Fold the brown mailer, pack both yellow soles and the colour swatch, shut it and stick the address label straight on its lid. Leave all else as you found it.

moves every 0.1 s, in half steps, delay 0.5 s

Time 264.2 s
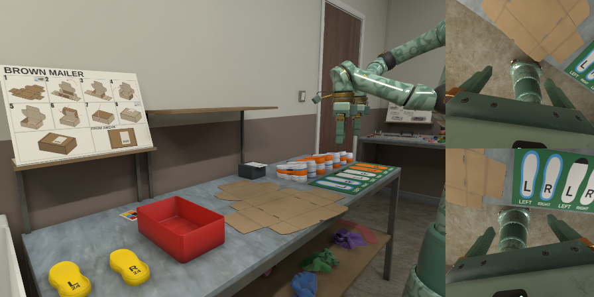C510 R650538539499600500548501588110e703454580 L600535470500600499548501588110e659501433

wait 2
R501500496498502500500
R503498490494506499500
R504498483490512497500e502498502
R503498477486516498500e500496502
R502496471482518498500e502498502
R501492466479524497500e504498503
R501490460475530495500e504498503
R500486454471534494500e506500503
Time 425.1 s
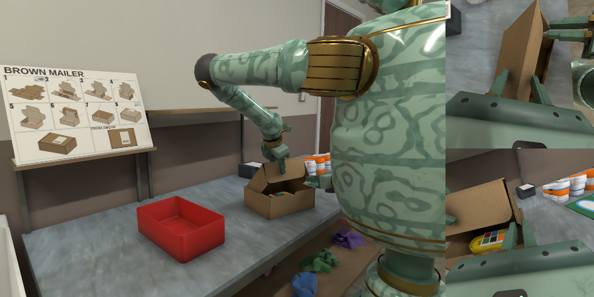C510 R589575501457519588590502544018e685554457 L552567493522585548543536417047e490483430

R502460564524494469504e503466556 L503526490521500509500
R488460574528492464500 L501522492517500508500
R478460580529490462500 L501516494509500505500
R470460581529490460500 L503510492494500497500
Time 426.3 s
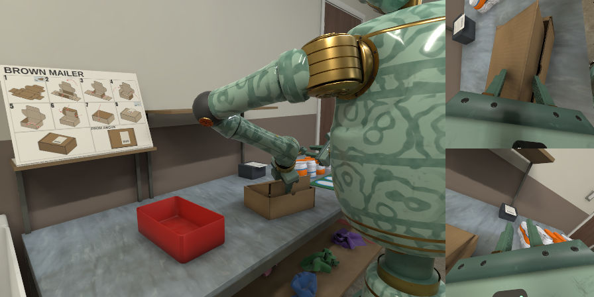C510 R592552537451505587560429537028e688532485 L555579487515578561539552424061e490500427

R447464576522492469500e444460538 L504528487
R468478547513494480500e465474523 L503520492
R490492515e487490508
R500498498500500500500e498498500 L502500498
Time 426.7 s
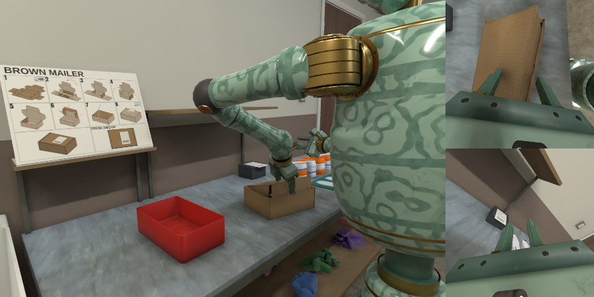C510 R582544554447502585538411526028e679524494 L557580484522585548544536417082e490496429

hold
hold
hold
hold
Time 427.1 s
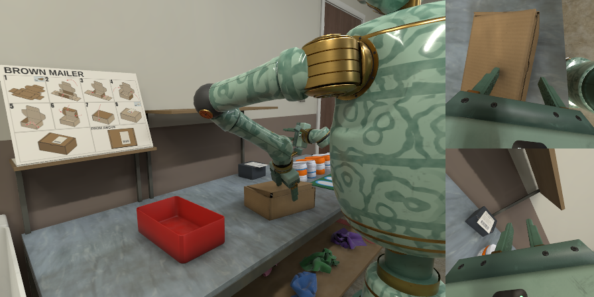C510 R574538567443501582520403514028e671518499 L558585482523585547543535417082e491499428

R500502498
hold
hold
hold
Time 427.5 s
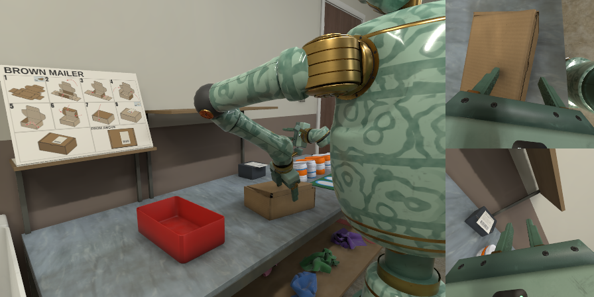C510 R574538567443500582520403514028e671518499 L558585482523585547543535417082e491499428

R480486529509498489500 L502510498498500500504
R459474558517494478500 L502522498496500499500
R452472565517494476500 L500528498
R461476554513494480500 L500524498
R472480536510496485500 L500514498
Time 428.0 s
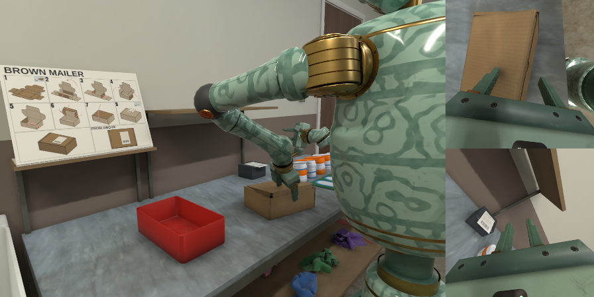C510 R573538567443500582520403514028e671518499 L558585482523585547543535417082e491499428

R483488522507498489500 L500508498
R492496513e485484506 L502490498494498499500
Re494492503 L502464498492498497500
L502428500491500495500
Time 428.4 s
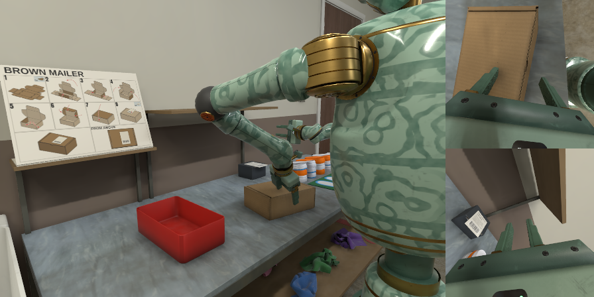C510 R566533578441500581506400504028e660513503 L558589482523586546543533416086e491502428

L500402500489498493500
L491394511488482487500
L481392527489466481500e488414485
L478390533491458479500e489422479
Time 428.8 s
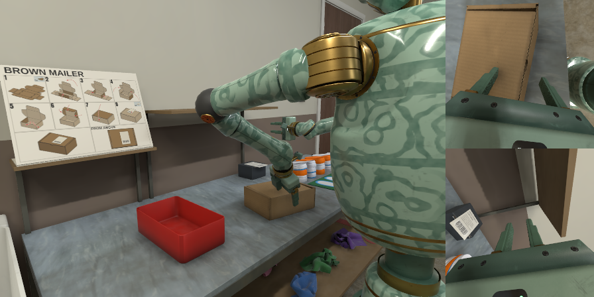C510 R562531582440500580500400500028e656510504 L558586482523586545544532416086e491499429

L476392533493456479500e491430475
L474400536497454478500
L473410538499454480500
L471414538501456480500
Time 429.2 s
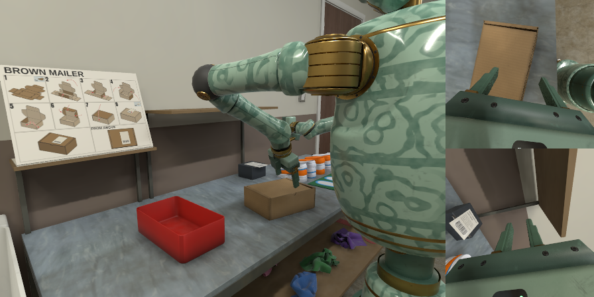C510 R562531582439500580500400500028e656511504 L557567483526587541554523419086e489480428

L469418538502458482478
R500498498 L470442532501474490500
L471466526501492496460
L473480522502498500460
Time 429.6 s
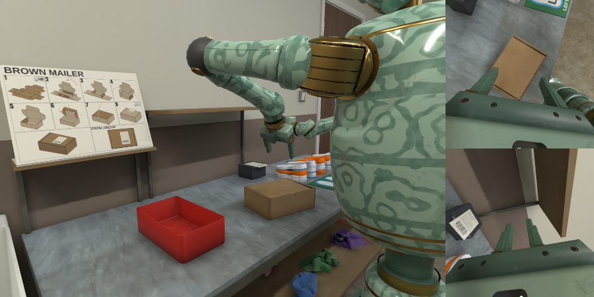C510 R562531582439500580500400500028e656511504 L551545491525585547580509441086e487468422

L476486517500500502465
L483490510
L489494506
hold
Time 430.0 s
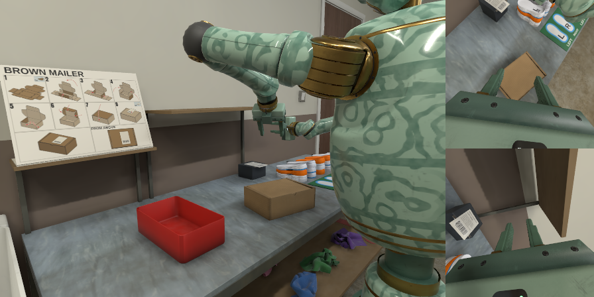C510 R562531582440500580500400500028e656510504 L545530498521582553593500462050e486463419

L498500500
hold
hold
hold
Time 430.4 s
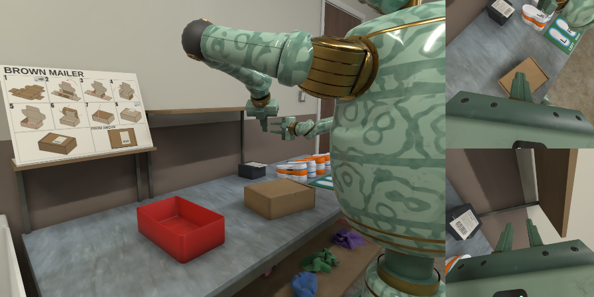C510 R562531582440500580500400500028e656510504 L540528502521582553593500462000e485463418

hold
R500502500 L500502498
R500512500e501530496 L500512500e494520501
R500526498e505556493 L500524500e490542501
R500540500e507572495 L500536500500500498500e486558504
R500544500e505576495 L500544500e486566504
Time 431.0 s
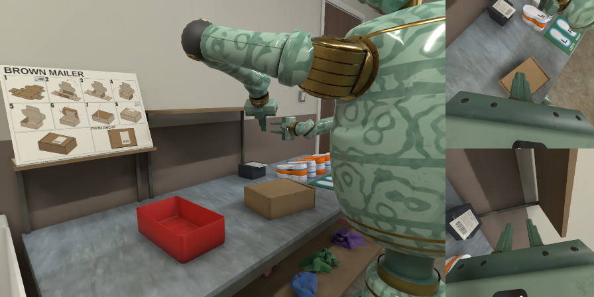C510 R562531582440500580500400500028e656510504 L540528502521582553593501462000e485463418

R500554500e501582492 L500554500e485572508
R500550500500500500500e501574494 L500550500500500500500e489566508
R500546498e502566498 L500544500e489558508
R500540498e504560499 L500540500e491554507
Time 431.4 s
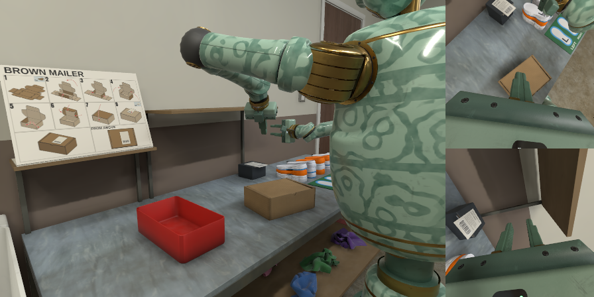C510 R562537582440501580500400501028e657520503 L539533502521582553592500462000e484470418

R500536500e504556501 L502538498e491550507
R500538500e504556503 L502538498e491552507
R500542500e504560503 L500542500e489554508
R500544498e504564501 L500546500e489558510
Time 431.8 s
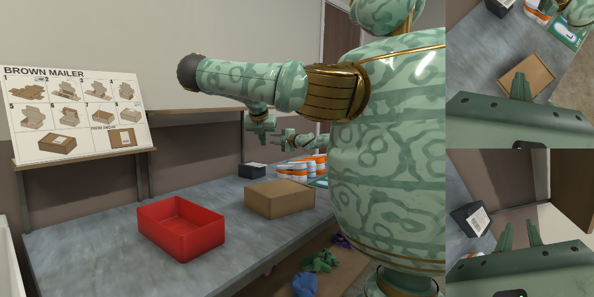C510 R562548582440501580499400501028e657536502 L539544502522582552593500462000e481485420

R502544498e504564501 L502544500e489558510
R502540500e504560501 L502540498e489554510
R500538500e502560502 L502540498e489554510
R500538498e502560502 L500540500e489554510
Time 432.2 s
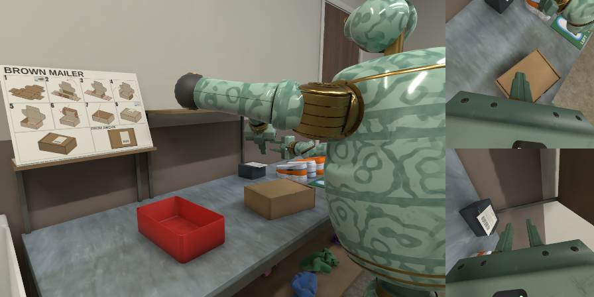C510 R562558582440501580499400501028e658549502 L539554502522582553593500462000e479496421

R500540498e502560502 L500540498e489556510
R500538498e502560500 L500538498e489556510
R500532498e500560500 L502534498e489554510
R500524498e503556504 L502528498e489548511
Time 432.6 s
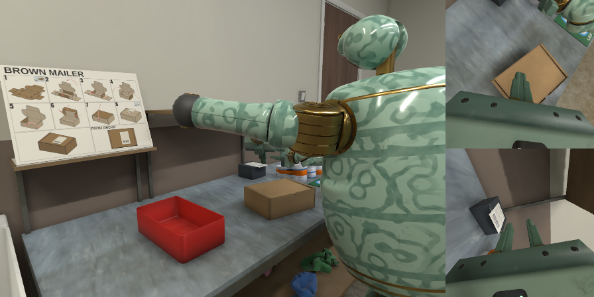C510 R562568582440501580499400501028e658562503 L539564502522582553593500462000e476508423

R502512498e502544502 L502516498e493538507
R502500498502500500500e497524496 Le497522504
hold
hold
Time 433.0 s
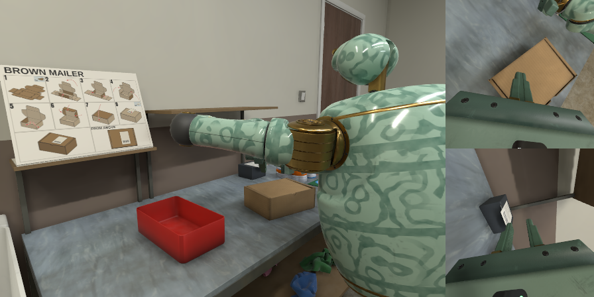C510 R562576582440501580499400501028e659575503 L539572502521582553593500462000e474520425

hold
L500502500
R498504502
R491514509500500502500
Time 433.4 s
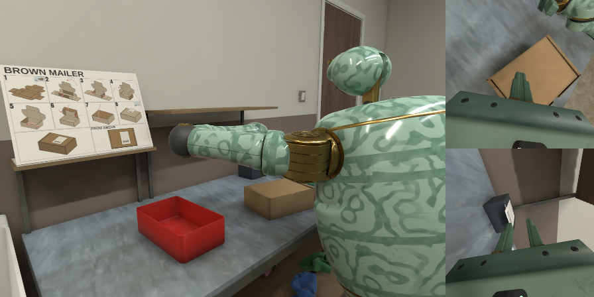C510 R562576582440500580499400500028e659581503 L540572502521582553593500462000e473525426

R483528520
R474538532
R471538538
R467530537
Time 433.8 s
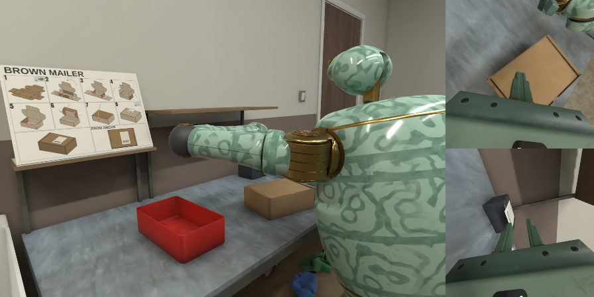C510 R562577583440500580500400500028e659581503 L540573502522582553593500462000e473525426

R466518535
R470510532
R475504527500500500496
R481500521
